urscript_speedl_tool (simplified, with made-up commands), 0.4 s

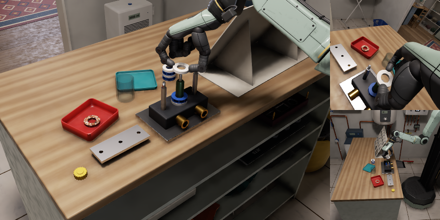R 52 478 773, -8 98 -19, -92 0 39, 22, tips 22 27 129, 23 84 130, 8 54 77, -13 52 68. Camera 628, 1 62 79, 100 -2 0

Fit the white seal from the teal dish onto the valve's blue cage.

speedl(in_tool([-0.020, 0.002, 0.088, 0.00, 0.00, 0.00]), a=5)
rq_move(239)
set_thumb([0.000, 0.000, 0.000])
set_index([0.000, 0.000, 0.000])
set_middle([0.000, 0.000, 0.000])
set_ring([0.000, 0.000, 0.000])
